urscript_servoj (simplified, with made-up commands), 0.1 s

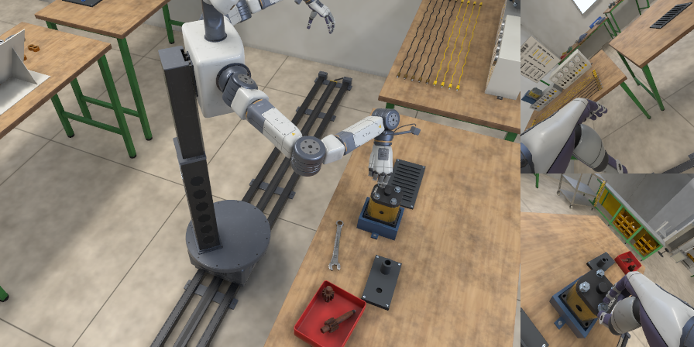R joints 63 70 -65 91 53 -114 129, 473 -553 182, 0 0 -100, -43 -90 0, 6, tips 15 32 124, 15 61 126, 6 45 63, -10 43 56, -22 42 50. L joints 60 53 -41 65 87 -75 -40, 647 425 216, 0 0 -100, -76 65 0, 96, tips 15 10 123, 21 -103 125, 4 -104 126, -13 -104 122, -29 -103 103. Torso joints 817. Base. Camera -216 -1457 1372, 19 66 -73, 95 -30 -3
right: servoj([1.1043, 1.2181, -1.1432, 1.5843, 0.9211, -1.9928, 2.2461])
right: rq_move(240)
right: set_thumb([0.015, 0.032, 0.124])
right: set_index([0.015, 0.061, 0.126])
right: set_middle([0.006, 0.045, 0.063])
right: set_ring([-0.010, 0.043, 0.056])
right: set_little([-0.022, 0.042, 0.050])
left: servoj([1.0501, 0.9335, -0.7079, 1.1377, 1.5148, -1.3059, -0.7030])
left: rq_move(0)
left: set_thumb([0.015, 0.010, 0.123])
left: set_index([0.021, -0.103, 0.125])
left: set_middle([0.004, -0.104, 0.126])
left: set_ring([-0.013, -0.104, 0.122])
left: set_little([-0.029, -0.103, 0.103])
set_torso([0.817])
set_base([0.000, 0.000, 0.0000])

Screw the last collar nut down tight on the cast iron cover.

right: servoj([1.0758, 1.3163, -1.1580, 1.7237, 0.8655, -1.8222, 2.0201])
right: rq_move(227)
right: set_thumb([0.016, 0.029, 0.124])
right: set_index([0.015, 0.065, 0.126])
right: set_little([-0.021, 0.042, 0.051])
left: servoj([1.0488, 0.9354, -0.7069, 1.1412, 1.5159, -1.3056, -0.7014])
left: set_middle([0.004, -0.105, 0.126])
left: set_little([-0.028, -0.103, 0.103])
set_base([0.000, 0.000, 0.0005])
